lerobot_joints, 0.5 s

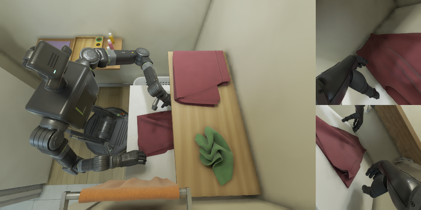R joints 5 19 3 139 32 -73 -24, 440 -208 78, 49 -4 -87, 71 59 38, 30, tips 15 24 124, 21 70 125, 4 69 125, -13 70 121, -28 72 109. L joints 67 38 -63 108 37 -84 59, 550 147 68, 2 0 -100, -100 0 -2, 95, tips 15 8 124, 21 -102 125, 4 -101 126, -13 -102 122, -27 -98 106. Torso joints 209. Base. Camera 529 -230 987, -7 38 -92, 97 23 3
{"right_j1.pos": 5.5, "right_j2.pos": 19.5, "right_j3.pos": 3.5, "right_j4.pos": 138.8, "right_j5.pos": 31.8, "right_j6.pos": -72.6, "right_j7.pos": -24.3, "right_grip.pos": 32, "right_thumb_x.pos": 14.7, "right_thumb_y.pos": 24.0, "right_thumb_z.pos": 124.1, "right_index_x.pos": 21.0, "right_index_y.pos": 69.8, "right_index_z.pos": 125.2, "right_middle_x.pos": 4.4, "right_middle_y.pos": 69.0, "right_middle_z.pos": 125.3, "right_ring_x.pos": -12.6, "right_ring_y.pos": 69.6, "right_ring_z.pos": 121.4, "right_little_x.pos": -27.8, "right_little_y.pos": 71.9, "right_little_z.pos": 109.5, "left_j1.pos": 67.4, "left_j2.pos": 38.3, "left_j3.pos": -63.0, "left_j4.pos": 107.8, "left_j5.pos": 36.5, "left_j6.pos": -84.1, "left_j7.pos": 59.3, "left_grip.pos": 99, "left_thumb_x.pos": 15.1, "left_thumb_y.pos": 8.3, "left_thumb_z.pos": 124.2, "left_index_x.pos": 21.3, "left_index_y.pos": -101.9, "left_index_z.pos": 125.2, "left_middle_x.pos": 3.8, "left_middle_y.pos": -101.4, "left_middle_z.pos": 125.6, "left_ring_x.pos": -12.6, "left_ring_y.pos": -102.0, "left_ring_z.pos": 121.8, "left_little_x.pos": -27.2, "left_little_y.pos": -97.6, "left_little_z.pos": 105.7, "t1.pos": 209.2, "forward.pos": 0.0, "left.pos": 0.0, "turn_left.pos": 0.0}

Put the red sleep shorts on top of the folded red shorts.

{"right_j1.pos": 5.5, "right_j2.pos": 19.5, "right_j3.pos": 3.5, "right_j4.pos": 138.9, "right_j5.pos": 31.8, "right_j6.pos": -72.7, "right_j7.pos": -24.2, "right_grip.pos": 32, "right_thumb_x.pos": 14.7, "right_thumb_y.pos": 23.3, "right_thumb_z.pos": 124.1, "right_index_x.pos": 20.5, "right_index_y.pos": 70.2, "right_index_z.pos": 125.2, "right_middle_x.pos": 4.5, "right_middle_y.pos": 69.6, "right_middle_z.pos": 124.7, "right_ring_x.pos": -12.6, "right_ring_y.pos": 69.2, "right_ring_z.pos": 121.5, "right_little_x.pos": -27.5, "right_little_y.pos": 71.3, "right_little_z.pos": 109.5, "left_j1.pos": 67.5, "left_j2.pos": 38.6, "left_j3.pos": -63.5, "left_j4.pos": 108.7, "left_j5.pos": 37.2, "left_j6.pos": -85.3, "left_j7.pos": 60.8, "left_grip.pos": 99, "left_thumb_x.pos": 15.1, "left_thumb_y.pos": 8.5, "left_thumb_z.pos": 124.7, "left_index_x.pos": 21.3, "left_index_y.pos": -102.0, "left_index_z.pos": 125.1, "left_middle_x.pos": 3.9, "left_middle_y.pos": -101.6, "left_middle_z.pos": 125.6, "left_ring_x.pos": -12.6, "left_ring_y.pos": -102.2, "left_ring_z.pos": 121.7, "left_little_x.pos": -28.1, "left_little_y.pos": -100.5, "left_little_z.pos": 104.0, "t1.pos": 208.9, "forward.pos": -0.1, "left.pos": -0.1, "turn_left.pos": 0.0}
